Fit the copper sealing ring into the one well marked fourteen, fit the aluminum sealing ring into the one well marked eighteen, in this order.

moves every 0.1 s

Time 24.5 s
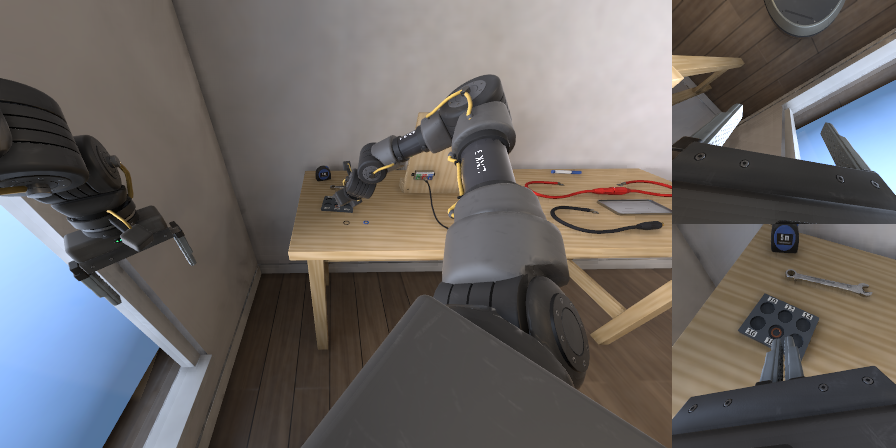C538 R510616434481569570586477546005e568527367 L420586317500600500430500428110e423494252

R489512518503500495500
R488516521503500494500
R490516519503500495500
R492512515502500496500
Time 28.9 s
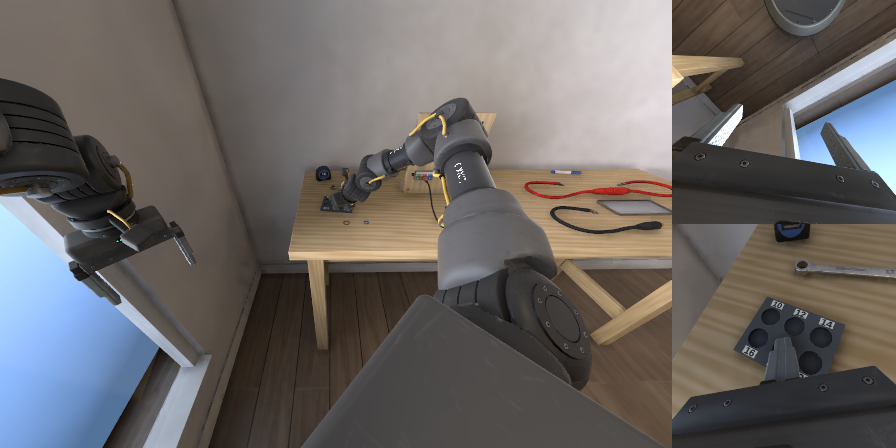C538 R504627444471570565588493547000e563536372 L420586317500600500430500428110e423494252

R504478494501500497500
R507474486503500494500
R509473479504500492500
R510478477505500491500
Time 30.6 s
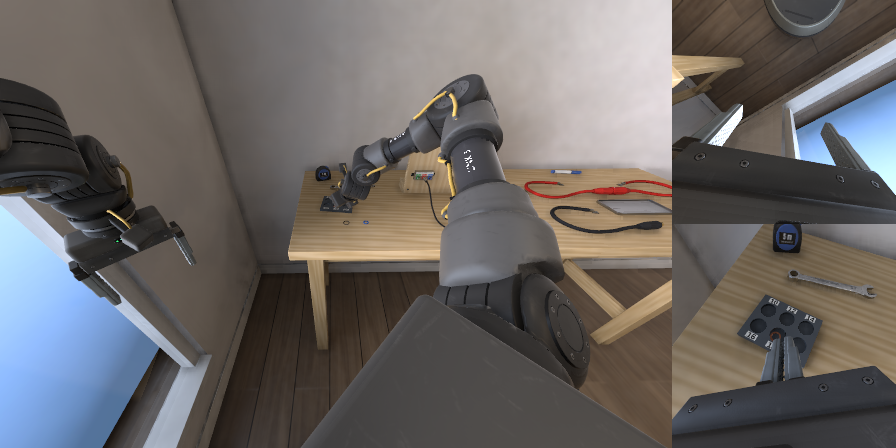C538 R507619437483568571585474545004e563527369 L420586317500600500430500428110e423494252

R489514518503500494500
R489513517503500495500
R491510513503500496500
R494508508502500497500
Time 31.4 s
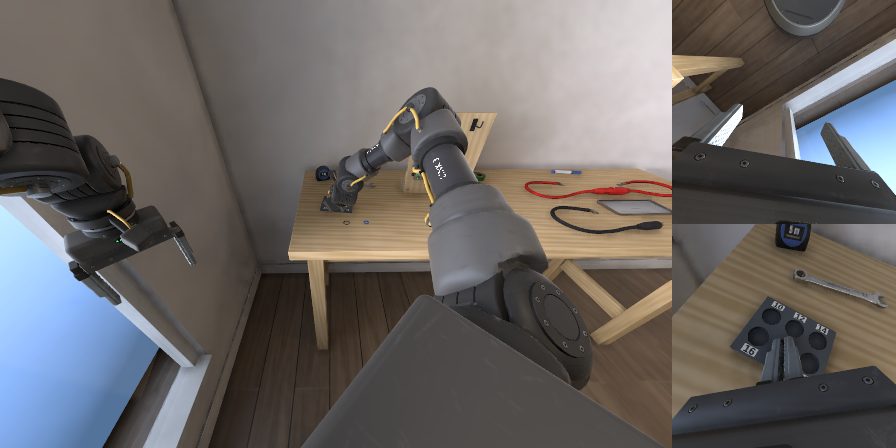C538 R503627443488566574583466544004e548532372 L420586317500600500430500428110e423494252

R500504500
hold
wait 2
R500500499
R499500499e503502500
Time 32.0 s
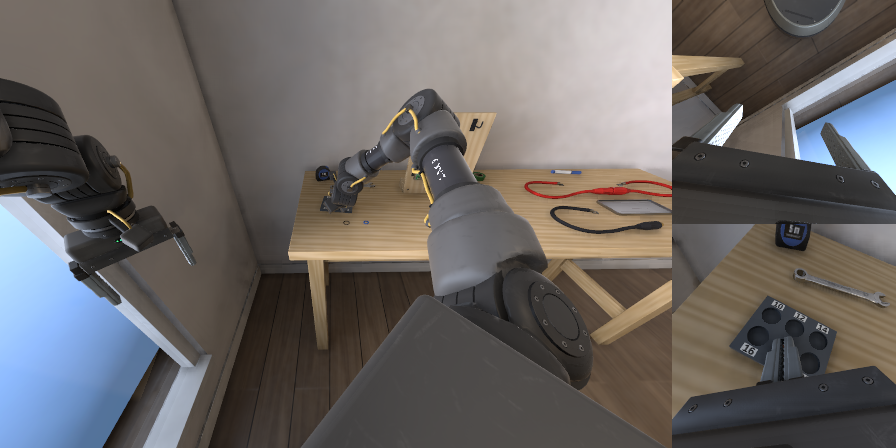C538 R503627444488566574583466544004e548532373 L420586317500600500430500428110e423494252

R499499499
R498499499
R498500499499500502500
R498500499498500504500
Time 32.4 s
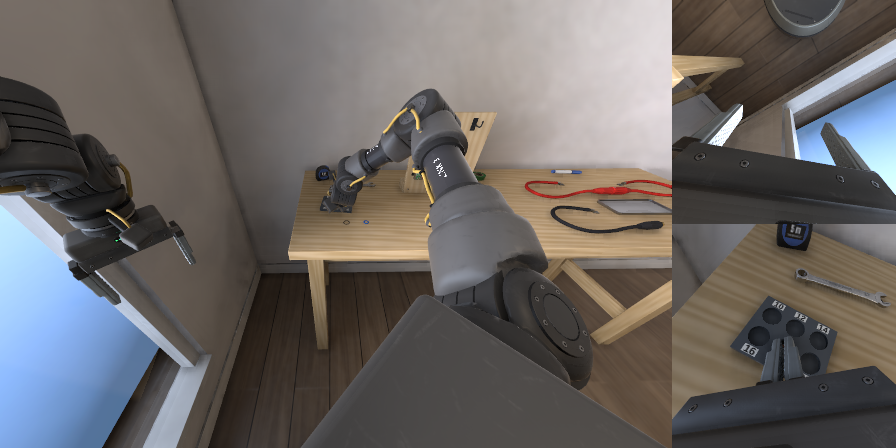C538 R502627443488566574583466544004e549533372 L420585317500600500430500428110e423493252

R500501499496500508500
R500501500494499511500
R501502501493500512500
R501502501494500511500
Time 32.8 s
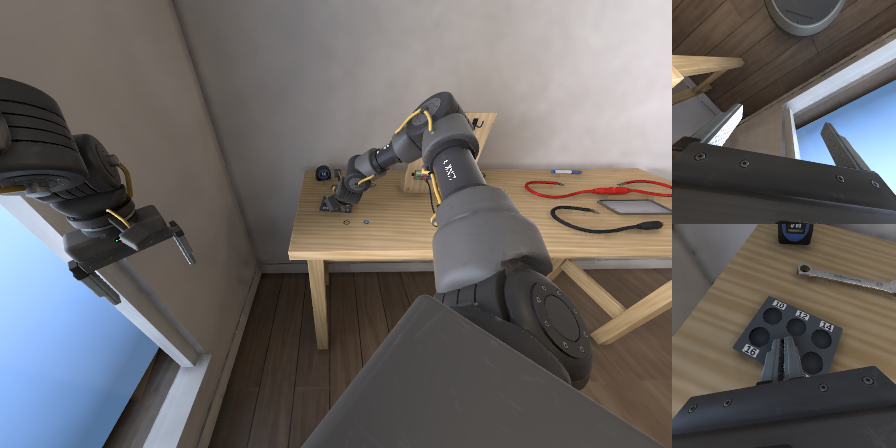C538 R502627443480569570586478546004e556534372 L420585317500600500430500428110e423493252

R501501500496500507500
R500501499498499503505
R500502500499500501500
R501502501499500501500
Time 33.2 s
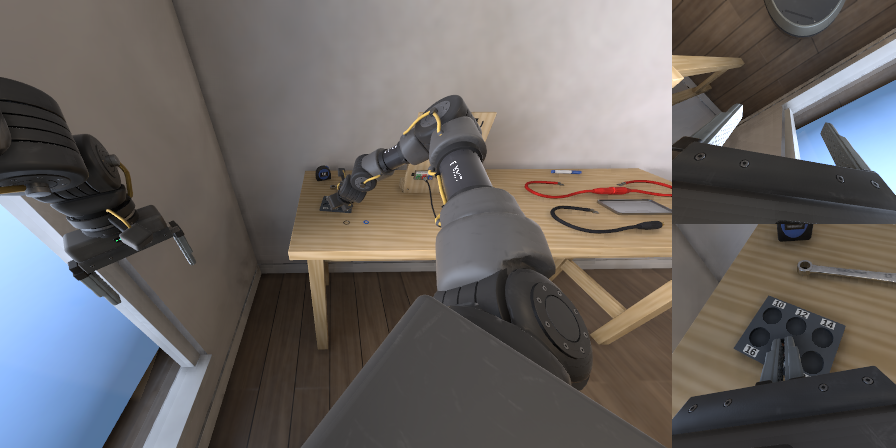C538 R502627443474570566588488547007e560535372 L420585317500600500430500428110e423493252

R501503501499500502500
R501503501499500502500
R501504501499500502500
R502504500499500502500
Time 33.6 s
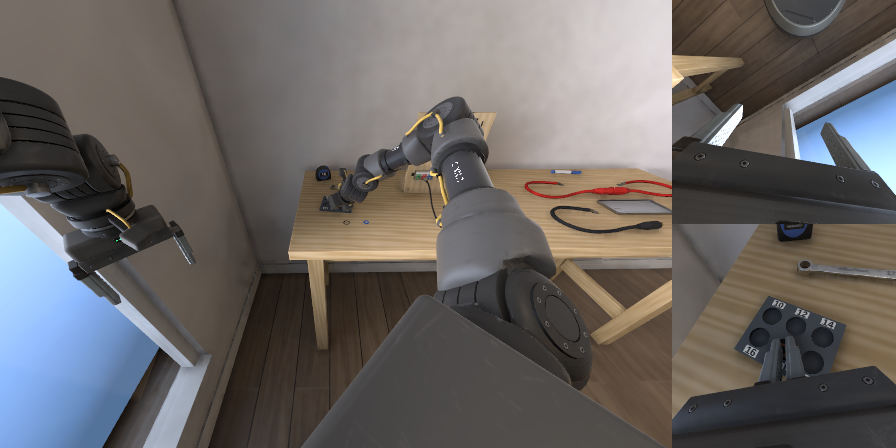C538 R502627444472570566588491547007e561536372 L420585317500600500430500428110e423494252

hold
R501504500
hold
hold
R501503501
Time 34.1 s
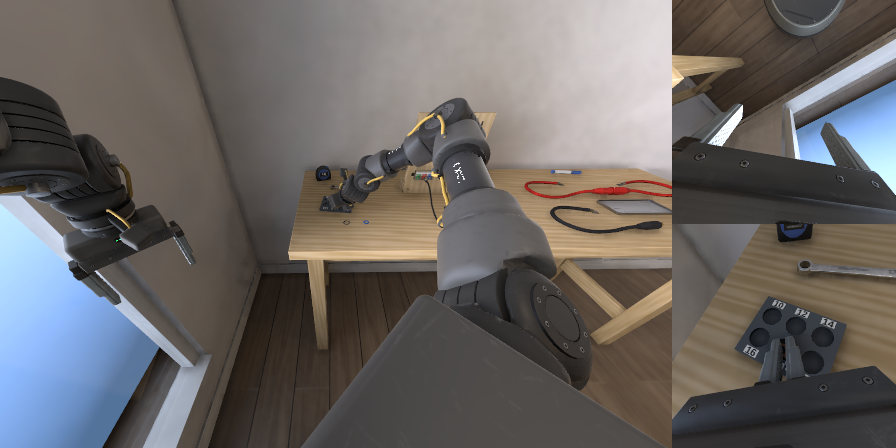C538 R503627444471570566588492547007e562536372 L420585317500600500430500428110e423494252

R502502501499500499497
hold
hold
hold
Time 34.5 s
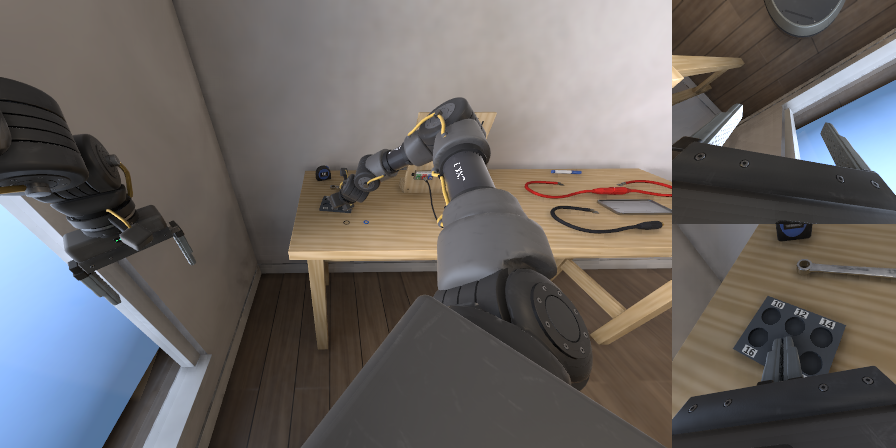C538 R503627444471570565588492547002e562536372 L420585317500600500430500428110e423494252

hold
R502502500499500500497
hold
hold
R501502501500501499504
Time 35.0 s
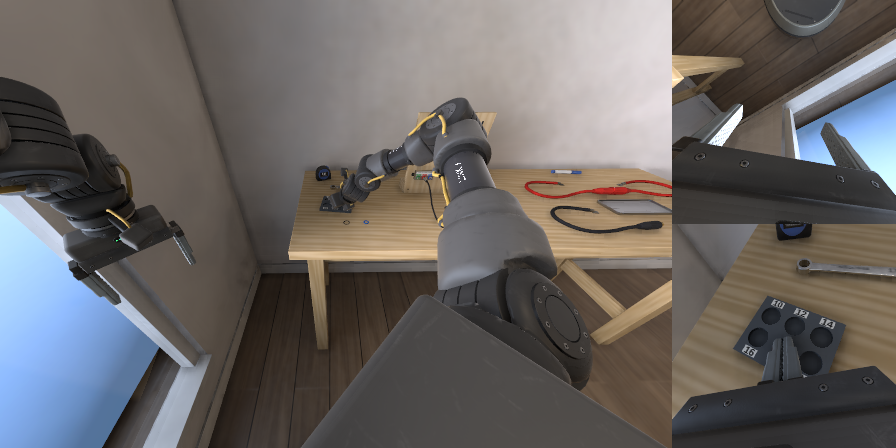C538 R503627444471570565588493547002e563536372 L420585317500600500430500428110e423493252

hold
hold
R501502500500500500500
hold
